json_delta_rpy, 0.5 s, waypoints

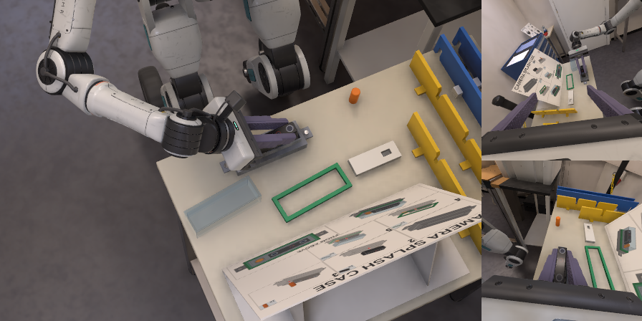R 469 -29 60, -6 77 -64, 100 8 0, 23. L 456 283 317, 39 -75 -54, -92 -25 -32, 128. Base. Camera 985 -316 1359, -35 14 -93, 33 94 1

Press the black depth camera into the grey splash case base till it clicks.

{"right": {"position": {"x": 0.0, "y": -0.1, "z": -7.6}, "rotation": {"roll": -0.1, "pitch": 0.0, "yaw": 0.0}, "grip": 0.00}, "left": {"position": {"x": 0.1, "y": 0.0, "z": -0.1}}}
